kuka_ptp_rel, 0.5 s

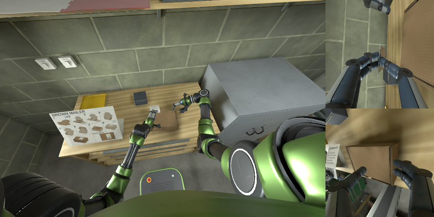R joints 17 19 73 70 -103 88, 575 -200 149, 4 50 -87, -8 -86 -50, 60, tips 0 -39 145, 12 38 146, -12 38 146. L joints -27 -9 106 1 -58 1, 551 -20 187, 88 -44 -20, -19 5 -98, 0, tips 0 4 145, 12 -7 146, -12 -7 146. Torso joints 752. Base. Head -9 57. Camera 103 -11 925, 54 -8 -84, -15 -99 0

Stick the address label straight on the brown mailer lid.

R: GRIP(60.7)
L: PTP_REL {A1 -6.55, A2 0.97, A3 -2.54, A4 -2.05, A5 -0.56, A6 5.48}
